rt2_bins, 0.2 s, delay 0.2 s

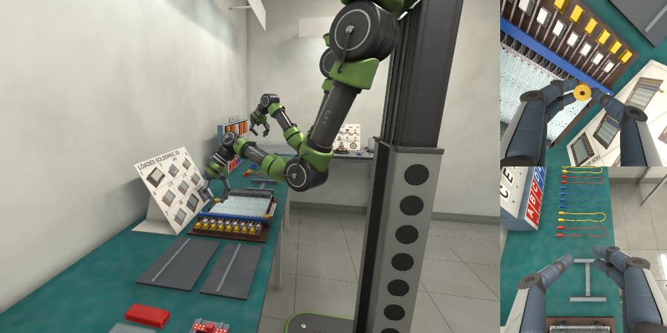R 437 -565 314, 0 -62 -78, -100 -7 6, 27, tips 0 -23 146, 12 21 146, -12 21 146. L 519 -21 110, 1 0 -100, 87 49 1, 18, tips 0 18 145, 12 -17 146, -12 -17 146. Base. Camera 189 906 481, 20 -95 -24, -98 -21 0

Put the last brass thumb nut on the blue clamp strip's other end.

0 128 128 128 128 128 128 201 128 128 128 128 128 128 128 128 128 128 128 128 128 128 128 248 128 128 128 128 128 128 128 128 128 129 128 128
